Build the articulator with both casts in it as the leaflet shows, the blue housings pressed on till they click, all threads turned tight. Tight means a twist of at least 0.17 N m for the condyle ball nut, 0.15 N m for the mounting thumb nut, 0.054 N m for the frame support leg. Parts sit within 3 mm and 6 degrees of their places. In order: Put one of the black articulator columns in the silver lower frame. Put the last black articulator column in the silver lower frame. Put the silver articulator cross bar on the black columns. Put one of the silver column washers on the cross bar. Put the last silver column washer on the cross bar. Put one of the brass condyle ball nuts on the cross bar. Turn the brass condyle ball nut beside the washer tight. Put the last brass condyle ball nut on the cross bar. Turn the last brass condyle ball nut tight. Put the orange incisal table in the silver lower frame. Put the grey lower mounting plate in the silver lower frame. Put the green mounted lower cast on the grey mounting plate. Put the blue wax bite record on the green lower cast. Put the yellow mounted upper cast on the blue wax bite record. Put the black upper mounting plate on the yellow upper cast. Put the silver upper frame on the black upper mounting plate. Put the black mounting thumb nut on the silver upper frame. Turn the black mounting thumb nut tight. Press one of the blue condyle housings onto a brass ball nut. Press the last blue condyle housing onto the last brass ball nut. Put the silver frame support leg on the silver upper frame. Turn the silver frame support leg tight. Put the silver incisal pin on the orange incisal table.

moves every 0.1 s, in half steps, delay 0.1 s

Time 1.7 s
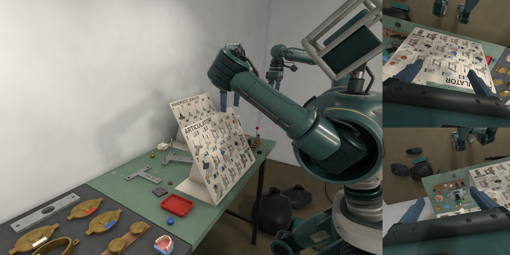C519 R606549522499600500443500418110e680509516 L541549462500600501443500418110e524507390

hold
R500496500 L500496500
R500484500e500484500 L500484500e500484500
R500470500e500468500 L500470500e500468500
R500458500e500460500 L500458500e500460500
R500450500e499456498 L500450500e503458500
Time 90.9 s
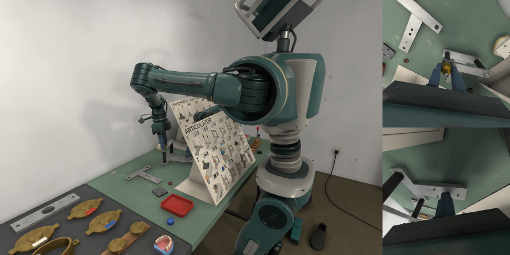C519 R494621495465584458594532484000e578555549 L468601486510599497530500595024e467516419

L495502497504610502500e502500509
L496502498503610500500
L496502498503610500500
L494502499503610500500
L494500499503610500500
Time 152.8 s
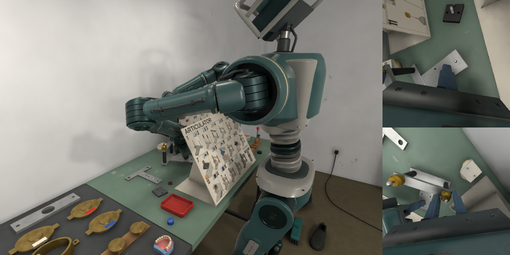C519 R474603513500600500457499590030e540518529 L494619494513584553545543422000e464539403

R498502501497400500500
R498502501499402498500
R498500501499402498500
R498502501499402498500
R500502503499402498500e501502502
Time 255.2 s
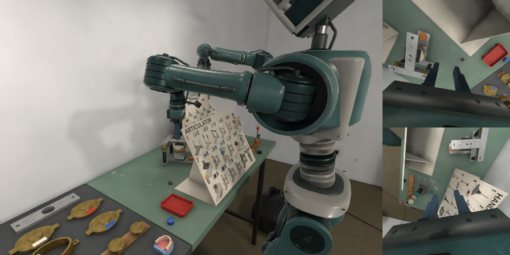C519 R520548523499600500400499500038e591506532 L486581465500600501490501401035e482510394

R613512494499446498500 L451482401500468500500
R615514493499446498500 L461484396500466500500e490482401
R613518491499446498500 L469486394497466500500
R612524493498448497500 L481492393497466500500
R610530494499448496500 L490498391497466500500
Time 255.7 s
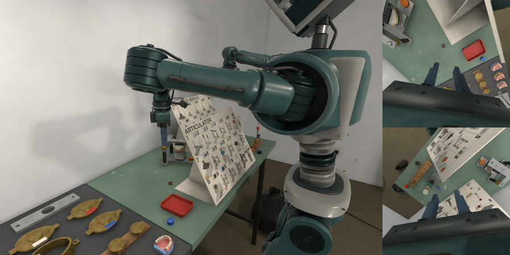C519 R551552520499600500413499451038e619511538 L474576437500600501521501402035e478505366

R607536494500448497500 L498504389500466500500
R605542493499450498500 L510510390500466500500
R602550493499452498500 L521522391497468500500
R593558492499456498500 L527532399497470500500
R582572494498462497500 L531550411499472498500
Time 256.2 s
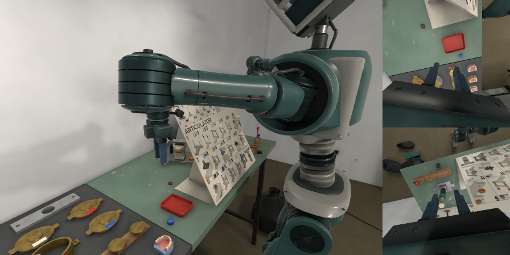C519 R580564518499600501445500417038e650518532 L476580407500600500551501414035e484509336

R570586495498466497500 L534566424499476498500
R549596497499476498500 L529584444498484501500
R530604499500486500500e522506485 L521598465498492501500
R513608500e495508504 L510602484499496498500
R501610502 L502598496
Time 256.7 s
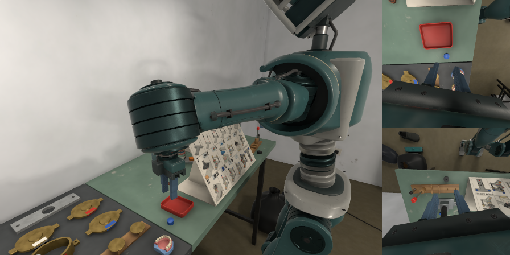C519 R594590516500600500466500406038e667520522 L483602390500600500564500423035e492519321

R498606501e482504512 L500576500e486526521
R500598500e463514524 L502552499
R499574498 L502526499
R499548498
R500526500
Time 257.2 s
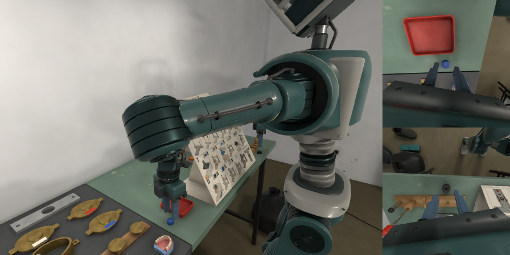C519 R594616517500600500466500406038e658524528 L483618390500600500565499424035e488524326

R500510500
hold
R500500500
hold
R500500500
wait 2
R500522500
R500540500501498502500
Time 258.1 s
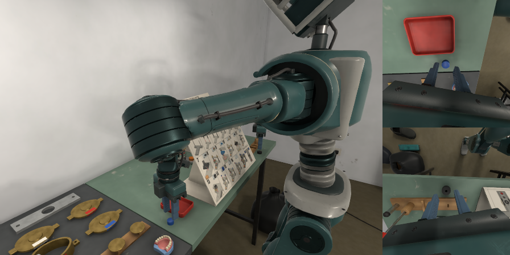C519 R594618517500600500466500406038e657525529 L483617390500600500564500424035e488524326

R500536500
R500522500
R500510500
R500504500
hold
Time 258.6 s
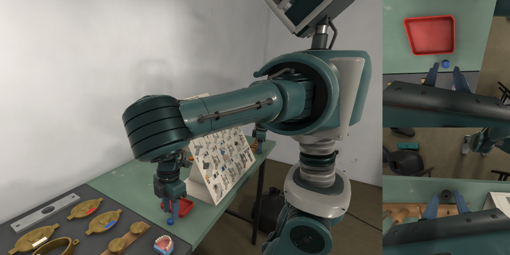C519 R595625517500600500467500406038e654527530 L483617390500600500565500424035e488524326

hold
R500500500500500500462
hold
hold
hold
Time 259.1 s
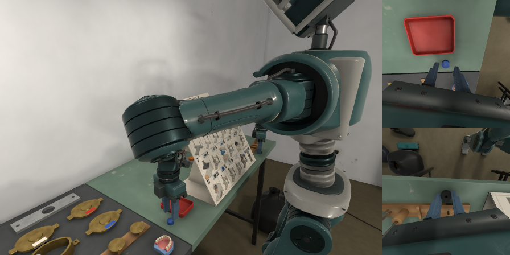C519 R595625517500600500467500406024e654527530 L483617390500600500565500424035e488524326

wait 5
R498500501
hold
hold
hold
R500484500
R500464500
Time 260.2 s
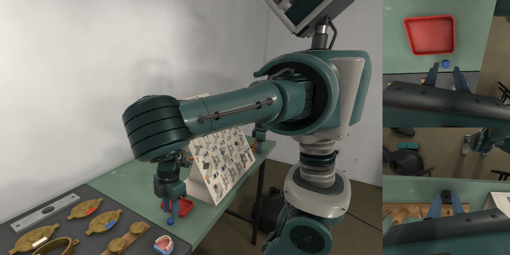C519 R594625517500600500467500406023e654527530 L483617390500600500564500424035e488524326

R500450500
R503438500
R502418499
R500400500
R500390500e537490476
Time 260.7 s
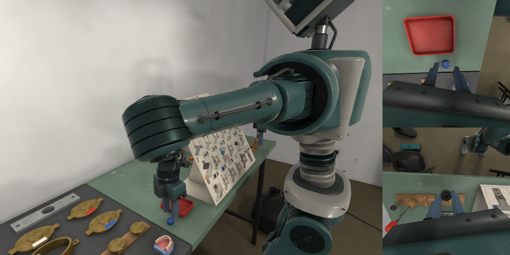C519 R594609517499600500467500406023e662522526 L483617390500600500565500424035e488524326

R500386500500500497500e529498479 Le503506498
R497384500e516498488
R490386497e498496501
R467396493499498498500
R440406489
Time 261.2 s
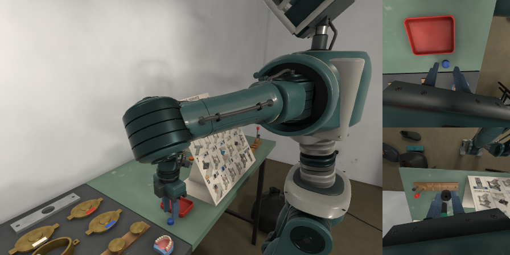C519 R593578516500600501466501406023e668520522 L483617390500600500565500424035e489524326

R415424483500496500500
R401442479500494500500e378474556 Le498500501
R394458477500494500500
R389466476500494500500
R388478474500494500500
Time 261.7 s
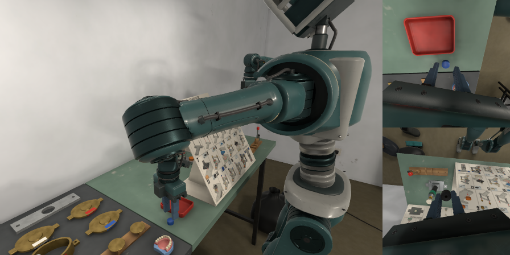C519 R567557511501600500471500404023e632514537 L483617390500600500564500424035e488524326

R386486476500494503500
R385492474500494503500
R385498474501494502500e385482484
R385506474501494502500
R385512474500494503500
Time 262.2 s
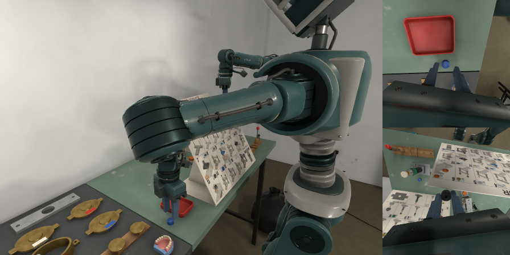C519 R539555505501600500476500403023e605510537 L483617390500600500565500424035e488524326

R386520476498494501500
R387526477500494500500
R389536476501494502500
R394546477500494503500
R403560480500494503500
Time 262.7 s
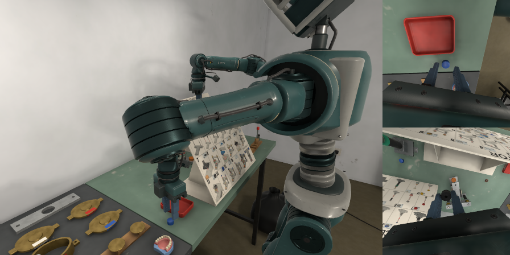C519 R505562498501600500483500402023e572513522 L483617390500600500565500424035e488524326

R414576485
R440590489501498502500
R468596495501498502500
R487580500500498503500
R497554502
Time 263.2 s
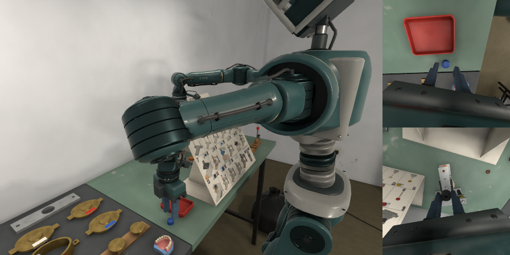C519 R488583495501600500486500401023e560524511 L483617390500600500564500424035e488524326

R500530503
R501514502
hold
R500502500
hold
